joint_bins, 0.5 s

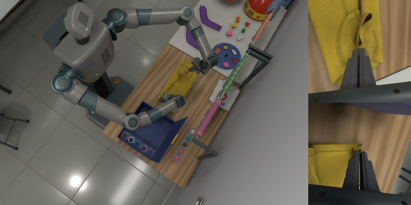R joints 63 -3 -86 60 -87 95 -26, 487 111 37, -53 1 -85, -85 0 53, 3. L joints 78 50 -101 77 98 -91 -64, 553 429 86, -41 -1 -91, -91 0 41, 2. Torso joints 776. Base. Camera 711 -343 1586, -15 26 -95, 83 55 1

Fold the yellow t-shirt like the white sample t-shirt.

127 120 129 102 132 133 111 7 113 100 129 72 130 126 101 11 128 128 128 128
